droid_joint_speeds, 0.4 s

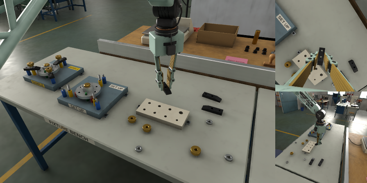R joints -5 54 75 -1 51 -39, 975 77 90, 1 -1 -100, 71 -71 2, 25. Torso joints 159. Base. Camera 287 -204 579, 69 43 -58, 50 -86 -5

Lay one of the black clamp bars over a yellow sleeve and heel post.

[-0.24, -0.08, 0.03, 0.01, 0.05, 0.78, 0.92, 0.000, 0.000, 0.000, 0.000]
